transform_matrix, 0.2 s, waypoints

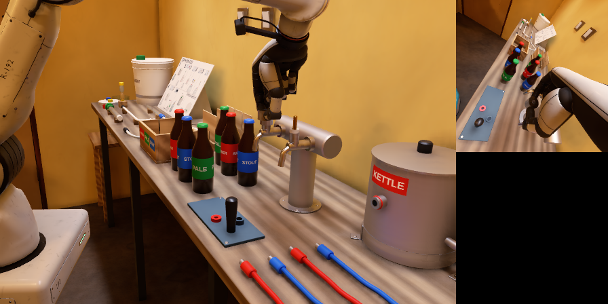R 597 193 250, 1 1 -100, -12 99 1, 13, tips 24 42 154, 25 88 156, 9 64 89, -14 61 79, -31 60 72. Base. Camera 449 -704 467, 7 95 -31, 100 -6 1
matrix: -0.993 -0.120 0.007 0.597 -0.120 0.993 0.007 0.193 -0.007 0.006 -1.000 0.250; gripper: 0.013; thumb: 0.024 0.042 0.154; index: 0.025 0.088 0.156; middle: 0.009 0.064 0.089; ring: -0.014 0.061 0.079; little: -0.031 0.060 0.072
base: 0.000 0.000 0.000

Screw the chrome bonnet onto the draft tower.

matrix: -0.984 -0.180 0.009 0.633 -0.180 0.984 -0.001 0.187 -0.009 -0.003 -1.000 0.273; gripper: 0.000; thumb: 0.025 0.052 0.150; index: 0.027 0.078 0.152; ring: -0.014 0.062 0.079
